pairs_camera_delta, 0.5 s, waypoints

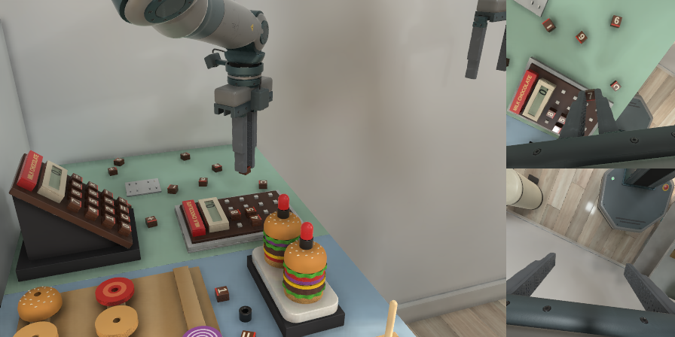R 573 -243 1117, 1 90 43, -81 25 -52, 128. L -17 -10 917, 0 90 43, 55 -36 75, 17. Base. Camera 460, 0 -90 -43

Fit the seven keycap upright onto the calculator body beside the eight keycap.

R: position x=+0 y=+0 z=+0 rotation rx=+0.0 ry=+0.0 rz=+0.1 | L: position x=-8 y=+69 z=-111 rotation rx=+0.0 ry=-43.2 rz=-20.6 grip=-17 | base forward=+0 left=+0 turn_left=+0.0
